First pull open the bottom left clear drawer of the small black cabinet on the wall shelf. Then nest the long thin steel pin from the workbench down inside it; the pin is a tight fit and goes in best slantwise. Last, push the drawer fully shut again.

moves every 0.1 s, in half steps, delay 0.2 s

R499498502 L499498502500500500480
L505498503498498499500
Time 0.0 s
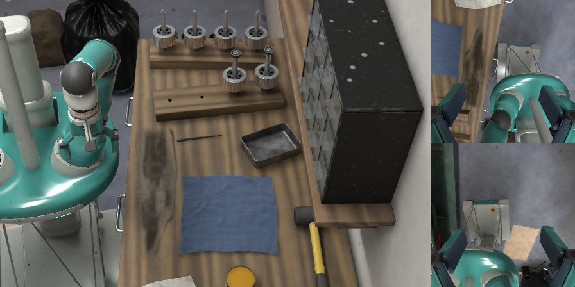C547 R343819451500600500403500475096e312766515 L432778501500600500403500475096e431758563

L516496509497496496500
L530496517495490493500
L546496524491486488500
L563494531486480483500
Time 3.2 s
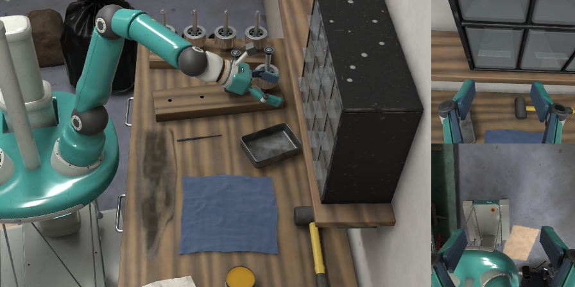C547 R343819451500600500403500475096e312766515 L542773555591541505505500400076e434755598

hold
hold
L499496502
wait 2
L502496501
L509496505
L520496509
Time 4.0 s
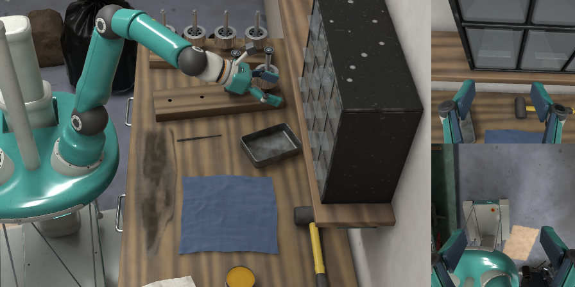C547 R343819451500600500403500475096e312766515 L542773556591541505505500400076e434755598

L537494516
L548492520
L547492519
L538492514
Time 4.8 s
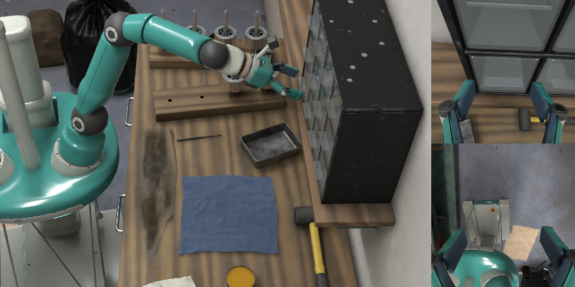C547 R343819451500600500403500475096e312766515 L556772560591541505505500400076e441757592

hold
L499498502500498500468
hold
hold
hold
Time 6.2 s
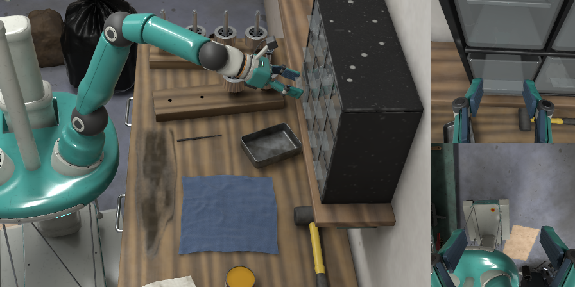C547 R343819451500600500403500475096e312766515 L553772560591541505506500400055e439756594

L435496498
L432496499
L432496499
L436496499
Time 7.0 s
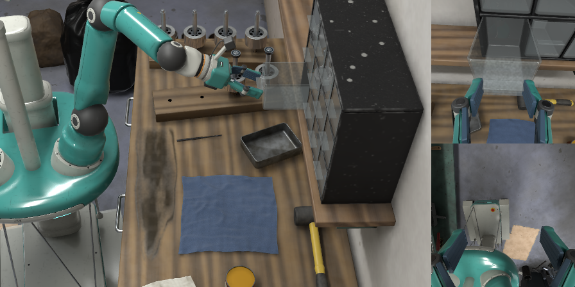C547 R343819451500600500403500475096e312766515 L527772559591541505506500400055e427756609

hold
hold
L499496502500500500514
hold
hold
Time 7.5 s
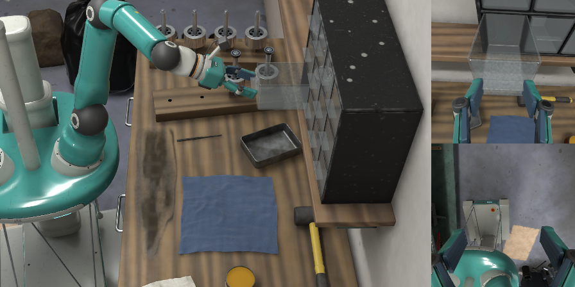C547 R343819451500600500403500475096e312766515 L526772559591541505506500400055e426756610

hold
hold
L489498499
L475500500500500500460
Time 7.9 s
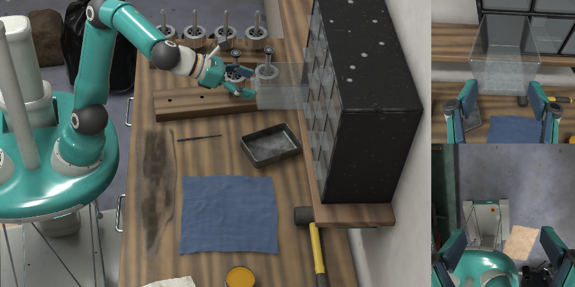C547 R343819451500600500403500475096e312766515 L526772559591541505506500400069e426756610

L455504502
L442514509500500504500
L445540524498498512500
L453566543497496521500
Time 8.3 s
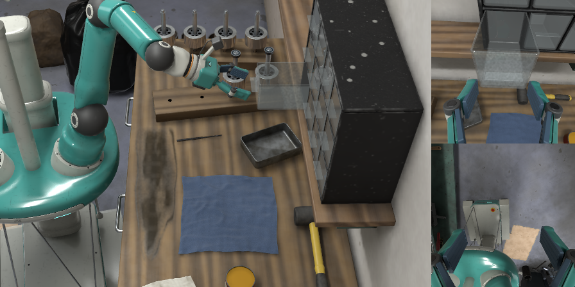C547 R343819451500600500403500475096e312766515 L519773559591541505506500400060e425757616

L461582554496496528500
L464588556497496530500
L467590555497496530500
L467588555495496529500
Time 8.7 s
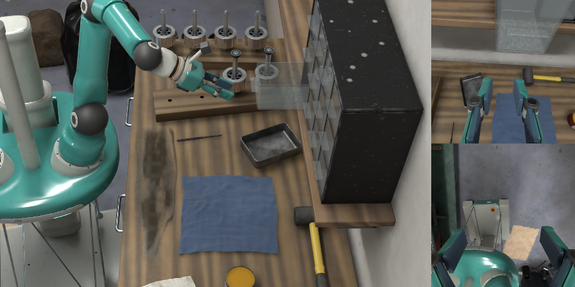C547 R343819451500600500403500475096e312766515 L509788568583555506508499400029e416759622

L466588557495494529500
L466586557498494529500
L467586555498496529500
L467588555495496529500
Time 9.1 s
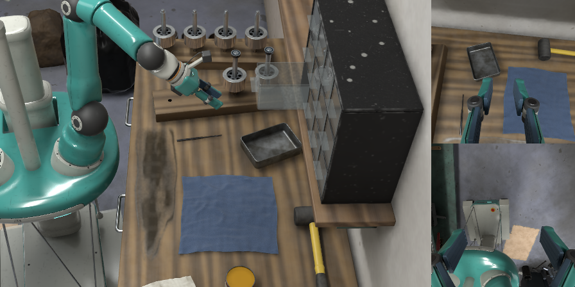C547 R343819451500600500403500475096e312766515 L502807580569572507512498401029e402757616

L469588556495496529500
L468588558498496529500
L468588558498496529500
L466586557496496528500
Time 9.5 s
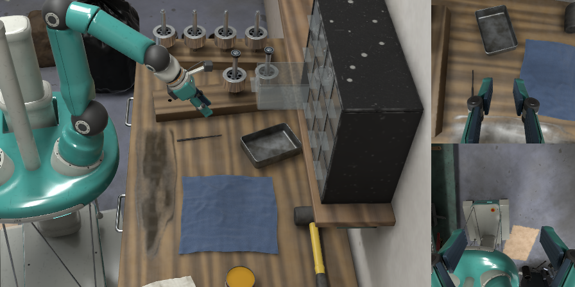C547 R343819451500600500403500475096e312766515 L495827592553585506515498401029e398753599

L467584555496496528500
L468582553496496528500
L472572546498496524500
L476558539498498520500
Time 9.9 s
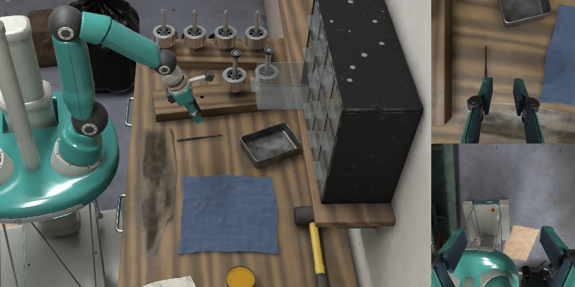C547 R343819451500600500403500475096e312766515 L488846603534594505519499402029e412751588

L483540527499498513500
L489524519500498509500
L495510509
hold
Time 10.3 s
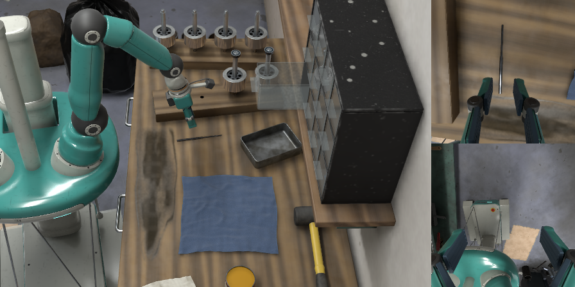C547 R343819451500600500403500475096e312766515 L484858611522598504521500402029e422752589

hold
hold
L502508501
L506520501
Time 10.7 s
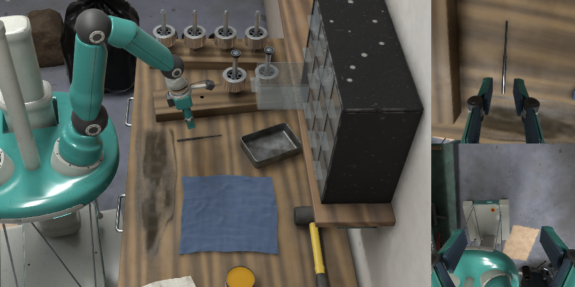C547 R343819451500600500403500475096e312766515 L483859611521598504521500402029e423752589

L509538500
L513548501
L513550501
L511546501
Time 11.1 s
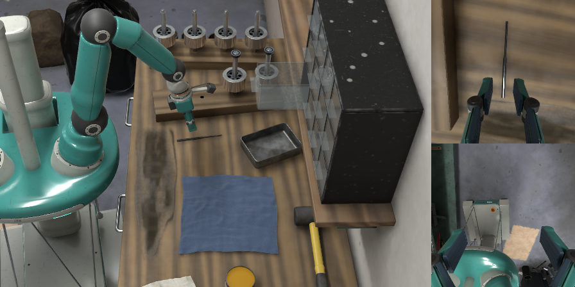C547 R343819451500600500403500475096e312766515 L485865611521598504521500402029e431754592

L506534501
L504524500
L502518501500500500500
L500514500
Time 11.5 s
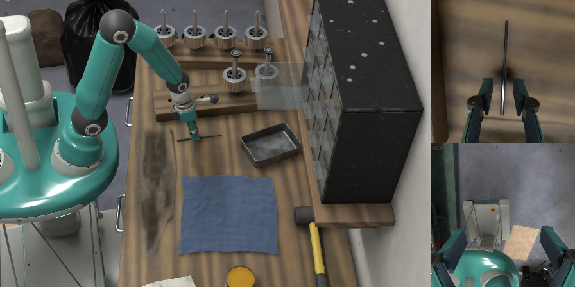C547 R343819451500600500403500475096e312766515 L487874612521598504521500402029e439757595

L500508500
hold
hold
L500498500500500500490
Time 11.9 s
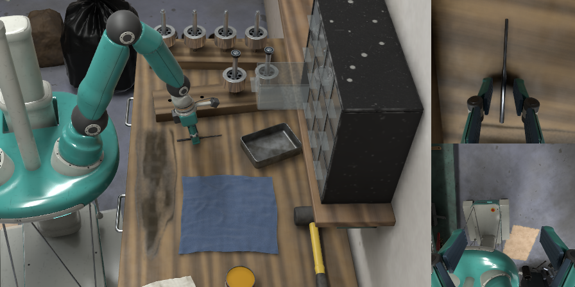C547 R343819451500600500403500475096e312766515 L487877612520598504521500402029e441758596

L500498500500500500490
L500498500500500500490
hold
L502500501500500500477
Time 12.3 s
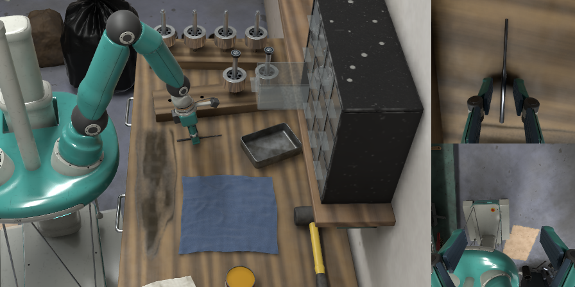C547 R343819451500600500403500475096e312766515 L487877612520598504521500402023e441758596

hold
hold
L499498502
hold
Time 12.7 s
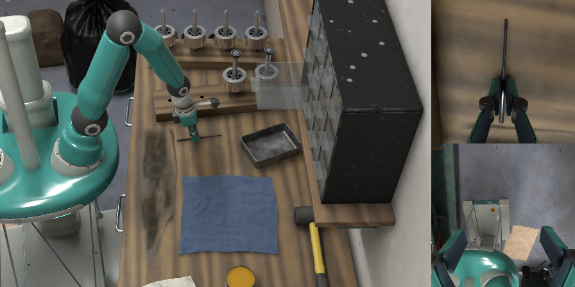C547 R343819451500600500403500475096e312766515 L487877612520598504521500402006e441758596

hold
R500496500
R500488500e500492500 L500490500e502492501
R500476500e500478500 L500476500e502478501
R500462500e500464500 L500460500e500464500
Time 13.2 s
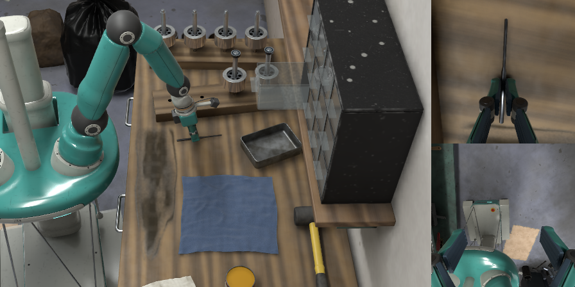C547 R343818451500600500403500475096e312766515 L487876612520598504521500402006e441757596

R500450500e500458500 L499448502e495456497
R500444500e502456501 L500444500e490452497
R500450500e500458500 L500450500e498456499
R499454502e500458500 L502454501e500458500
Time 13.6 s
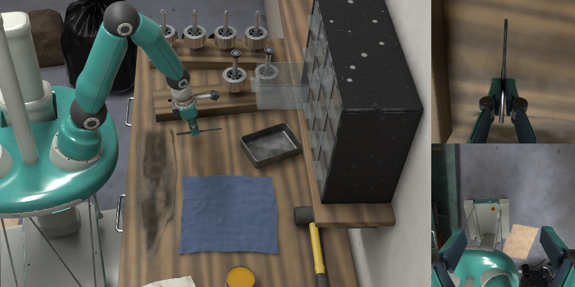C547 R343808451500600500403500475096e312757515 L487866612520598505521500402006e440748595

R501458503e500458500 L502458501e502460501
R500456500e500458500 L499458502e502460501
R500456500e500458500 L499456502e502458501
R500456500e500458500 L500456500e502458501
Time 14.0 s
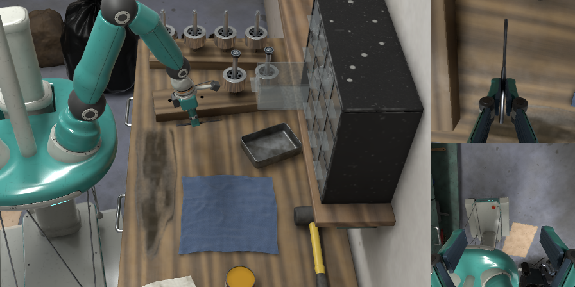C547 R343799451500600500403500475096e312748515 L487857612520598504521500402006e440739595

R499462502e497458501 L500462500e506460501
R499472502e497460501 L500472500e513466505
hold
hold
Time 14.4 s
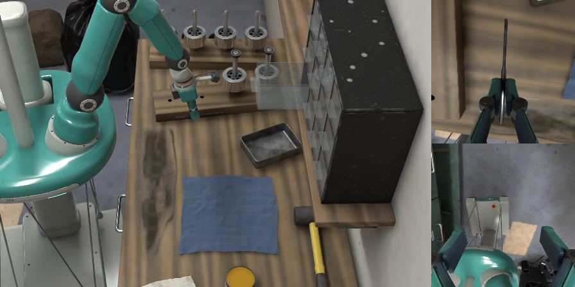C547 R343791451500600500403500475096e312739515 L487849612520598505521500402006e441730596

R500498500
hold
hold
L504486497
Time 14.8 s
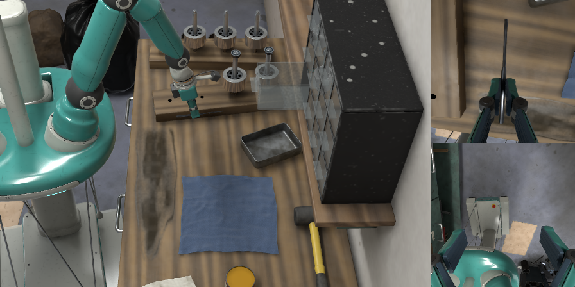C547 R343791451500600500403500475096e312738515 L487849612520598505521500402006e441730596

L507472492497498501500
L509452484494496499500
L514434478491496500500
L518416471488494500500
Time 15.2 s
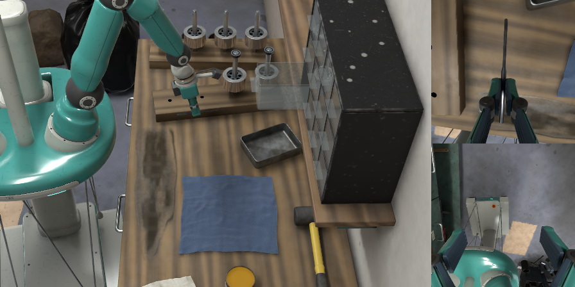C547 R343791451500600500403500475096e312738515 L488844610521598503523498403006e437728594

L522402469487492499500
L524396465487492499500
L525394464487492499500
L525394464487492499500
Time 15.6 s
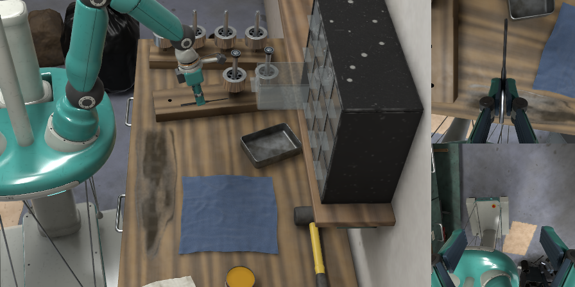C547 R343791451500600500403500475096e312738515 L493824603521598496528490404006e424725591

L526394466485492498500
L527394465485492498500
L527394465485492498500
L527396465487492499500
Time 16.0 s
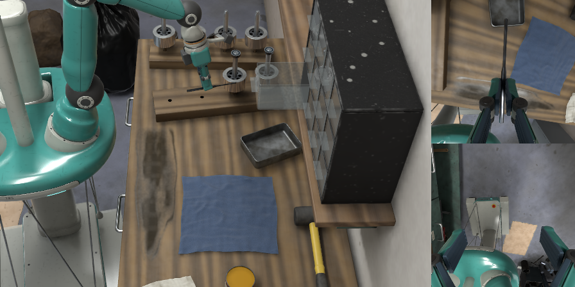C547 R343791451500600500403500475096e312738515 L498801596522597488534480408006e417724591

L527394465487492499500
L527394465487492499500
L527394465485492498500
L527396465485492498500
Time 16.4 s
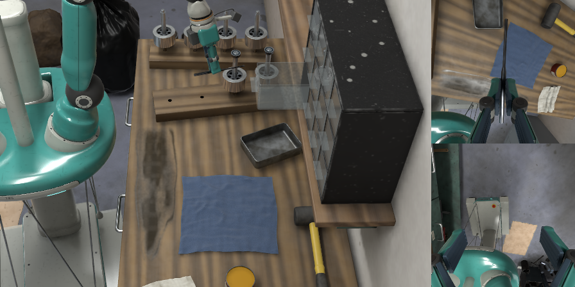C547 R343791451500600500403500475096e312738515 L503779588524595480539472412006e418724593

L529398461485492498500
L537408450485492498500
L547420437485492498500
L557446422483490497500
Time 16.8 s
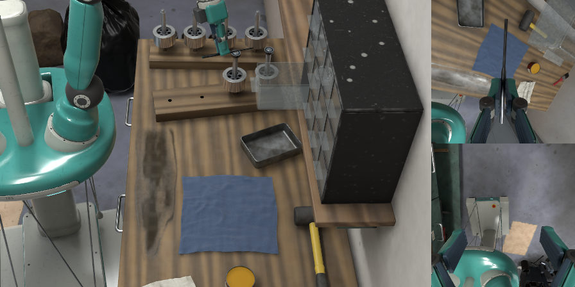C547 R343791451500600500403500475096e312738515 L509757579526592472544463418006e426725595

L565470413483490497500
L567490409485492498500
L566504415485492498500
L564514439489494499500
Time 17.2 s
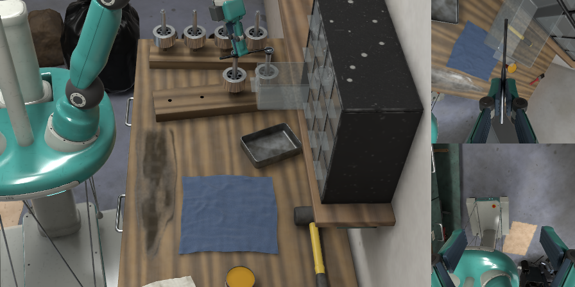C547 R343791451500600500403500475096e312738515 L522749562529589464549454426006e442730593

L561520470492496498500
L556528499
L551528519
L541522525
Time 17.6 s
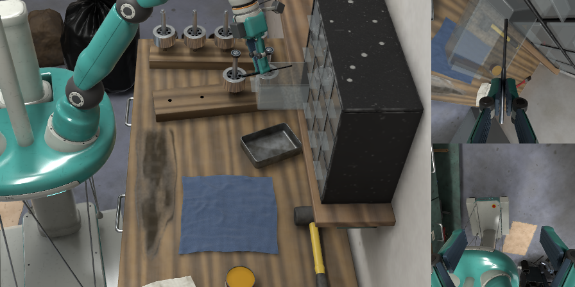C547 R343791451500600500403500475096e312738515 L535754554531586460551450430006e453735589

L536514522
L532508520
L529508518503500499500
L519516511511502501500
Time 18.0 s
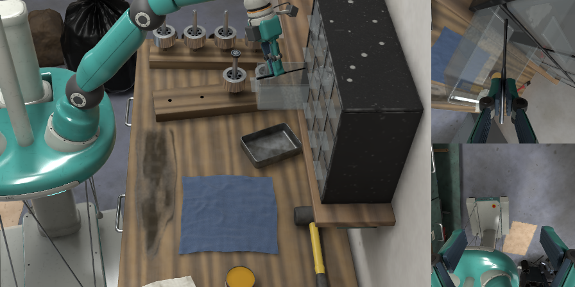C547 R343791451500600500403500475096e312738515 L543758558531586460551449431006e461741588

L507526504519502504500
L501532498522502506500
L499536497524504506500
L501540498524504506500
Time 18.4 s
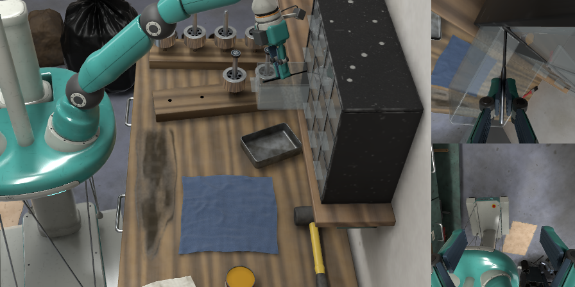C547 R343791451500600500403500475096e312738515 L545763560529591470551459425006e466745585

L501540498524502506500
L501538498520502505500
L499534497518502501500
L500530500514500499500
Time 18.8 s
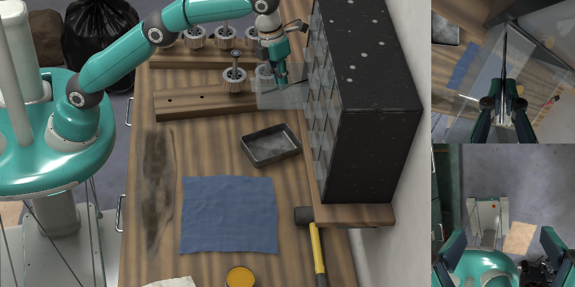C547 R343791451500600500403500475096e312738515 L546773559524596485551475418006e468747581

L499522502510500499500
L499512502
hold
hold
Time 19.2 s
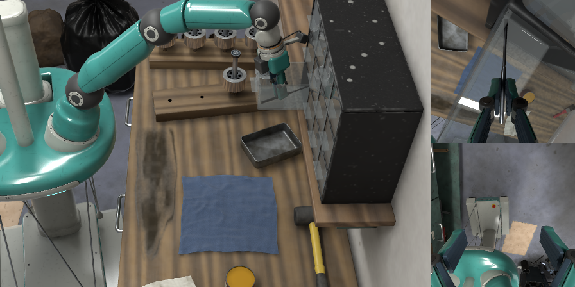C547 R343791451500600500403500475096e312738515 L546778559524597493551481416006e466745581

L499498502500500500510
L500498500
hold
hold
